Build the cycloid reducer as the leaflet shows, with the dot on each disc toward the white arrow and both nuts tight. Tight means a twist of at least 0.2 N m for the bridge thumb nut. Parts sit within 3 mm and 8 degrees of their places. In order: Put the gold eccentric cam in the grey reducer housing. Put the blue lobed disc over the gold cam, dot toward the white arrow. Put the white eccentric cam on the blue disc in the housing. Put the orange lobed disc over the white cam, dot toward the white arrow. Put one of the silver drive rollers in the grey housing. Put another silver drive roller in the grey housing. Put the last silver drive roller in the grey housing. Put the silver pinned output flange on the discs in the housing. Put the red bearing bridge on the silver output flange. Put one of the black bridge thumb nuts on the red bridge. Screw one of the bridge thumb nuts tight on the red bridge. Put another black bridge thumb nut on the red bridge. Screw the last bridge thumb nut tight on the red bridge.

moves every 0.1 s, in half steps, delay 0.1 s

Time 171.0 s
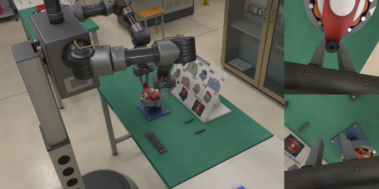C536 R501730556500600500400500496034e520634505 L474741610500600500406500466025e451633651

L500500500500624500500
Re500502500 L500500500500588500500e495516510
L500500500500540500500
hold
hold
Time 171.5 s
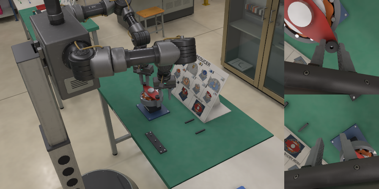C536 R501731556500600500400500496034e520634505 L474741610500600500412500547025e451632651

hold
L500500500500500500514
L500500500500500500508
hold
hold
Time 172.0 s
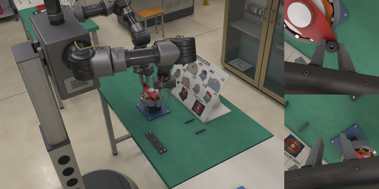C536 R501731556500600500400500496034e520634505 L474741610500600500412500547026e451633651

L500500500500482500500
L500500500500438500500
L500500500500398500500
L500500500500382500500
L500500500500378500500
